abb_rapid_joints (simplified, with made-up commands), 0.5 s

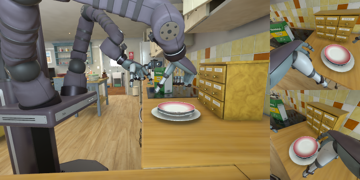R joints 29 41 42 82 -7 46 -22, 662 -159 141, -26 39 -88, 84 54 0, 81, tips 15 -24 137, 15 109 141, 7 35 80, -9 32 70, -22 32 63. L joints -47 24 -16 118 102 -42 -34, 530 0 141, 35 -32 -88, -68 -74 0, 82, tips 15 25 137, 15 -109 141, 7 -35 80, -9 -33 70, -22 -31 62. Torso joints 466. Camera 611 -695 231, -16 97 -17, 99 16 -4
T_ROB_R: MoveAbsJ [29.3,40.9,42.0,81.8,-7.2,46.1,-21.9], v10, fine, tool0;
T_ROB_R: g_MoveTo 81.4;
T_ROB_R: Set_thumb [14.9,-24.2,137.5];
T_ROB_R: Set_index [15.0,109.1,140.6];
T_ROB_R: Set_middle [6.7,35.3,80.2];
T_ROB_R: Set_ring [-8.9,32.5,70.2];
T_ROB_R: Set_little [-22.3,31.9,62.6];
T_ROB_L: MoveAbsJ [-46.9,23.8,-15.9,118.2,102.3,-41.6,-34.5], v10, fine, tool0;
T_ROB_L: g_MoveTo 81.8;
T_ROB_L: Set_thumb [15.1,24.6,137.3];
T_ROB_L: Set_index [14.7,-109.1,140.5];
T_ROB_L: Set_middle [7.0,-35.4,79.7];
T_ROB_L: Set_ring [-8.8,-32.6,70.0];
T_ROB_L: Set_little [-22.1,-31.5,62.4];
Set_torso [465.9];

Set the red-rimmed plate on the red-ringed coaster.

Stop;
